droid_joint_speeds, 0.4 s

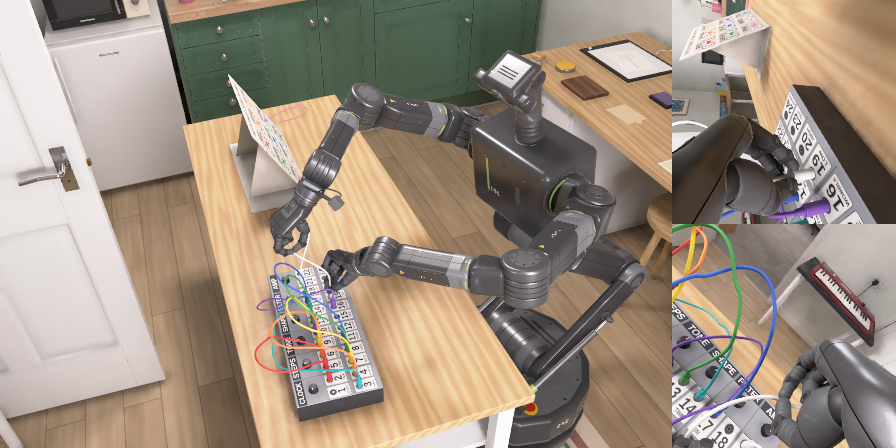R joints 124 17 -109 66 87 -65 52, 682 -87 193, 0 0 -100, 100 -1 0, 0, tips 17 39 108, 19 51 108, 6 45 62, -10 43 56, -22 42 51. L joints 108 24 -102 83 113 -32 -70, 616 -34 89, 59 -18 -79, 28 96 -1, 0, tips 15 -40 124, 24 -57 127, 6 -44 122, -11 -42 56, -22 -42 51. Torso joints 178. Base. Camera 1096 1004 1213, -34 -70 -63, -87 49 -6

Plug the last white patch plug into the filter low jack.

[0.01, 0.02, 0.00, 0.04, -0.01, 0.00, 0.03, 0.67, -0.015, -0.122, 0.047, -0.025, 0.129, 0.045, 0.000, -0.001, 0.020, 0.001, -0.005, 0.017, 0.001, -0.006, 0.019, 0.06, 0.02, 0.02, 0.05, -0.02, -0.03, 0.07, 0.75, -0.006, 0.083, 0.023, 0.006, -0.060, 0.010, 0.003, -0.064, 0.013, 0.000, 0.005, 0.017, 0.001, 0.005, 0.015, 0.001, 0.000, 0.000, 0.000]
